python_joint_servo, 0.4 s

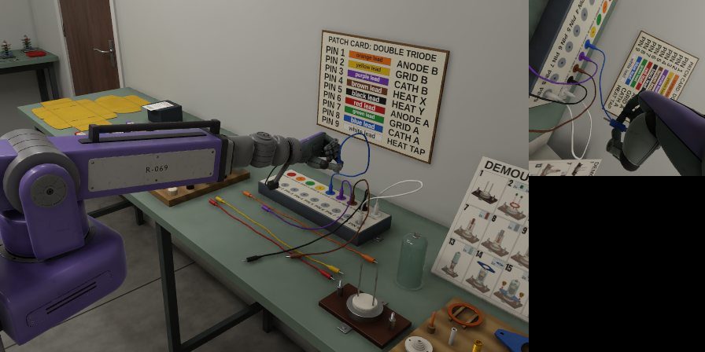R joints 14 81 4 -80 -13 3, 697 -235 220, 41 -87 -27, 91 42 3, 0, tips 17 37 104, 19 59 104, 7 32 73, -8 29 66, -18 31 59. Torso joints 714. Base. Camera -275 -760 708, 70 57 -43, 63 -78 1
arm.servo_j([0.236, 1.408, 0.004, -1.393, -0.232, 0.057])
arm.gripper.move(0.000)
arm.move_thumb(0.017, 0.037, 0.104)
arm.move_index(0.019, 0.059, 0.104)
arm.move_middle(0.007, 0.032, 0.073)
arm.move_ring(-0.008, 0.029, 0.066)
arm.move_little(-0.018, 0.031, 0.059)
torso.move(0.714)
base.move(0.000, 0.000, 0.000)

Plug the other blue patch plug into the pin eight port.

arm.servo_j([0.130, 1.358, 0.033, -1.608, -0.407, 0.294])
arm.move_thumb(0.017, 0.042, 0.101)
arm.move_index(0.019, 0.055, 0.102)
arm.move_middle(0.007, 0.032, 0.074)
arm.move_ring(-0.009, 0.029, 0.064)
arm.move_little(-0.016, 0.031, 0.060)
